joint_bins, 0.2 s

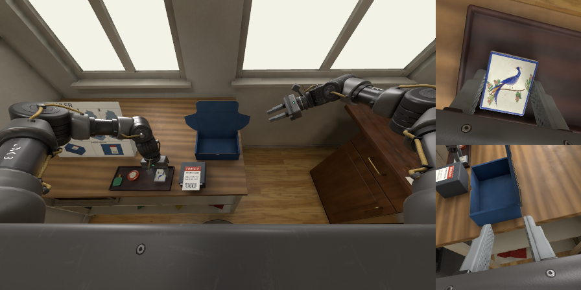R joints 84 41 -108 63 -34 54 44, 631 -255 1019, 1 82 -57, 100 -1 0, 41. L joints 76 36 -117 96 -63 -4 -31, 413 293 820, -21 0 -98, 1 100 0, 58. Torso joints 836. Base. Head 0 56. Camera 121 0 1520, 56 0 -83, 0 -100 0

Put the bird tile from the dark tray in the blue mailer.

128 128 128 128 128 128 128 94 128 128 128 128 128 128 128 122 128 128 128 128 128 128
